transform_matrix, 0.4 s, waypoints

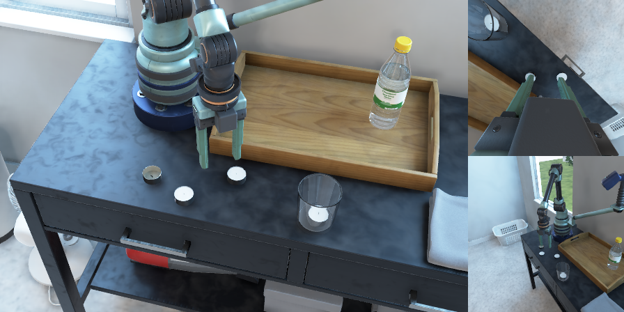R 252 182 899, 1 1 -100, 58 -81 0, 51. Camera 946 378 1673, -66 -16 -73, -25 97 1
matrix: 0.812 0.583 0.008 0.252 0.583 -0.812 0.005 0.182 0.009 0.000 -1.000 0.899; gripper: 0.051

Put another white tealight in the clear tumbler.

matrix: 0.909 0.416 0.004 0.253 0.416 -0.909 0.002 0.116 0.004 0.000 -1.000 0.849; gripper: 0.054
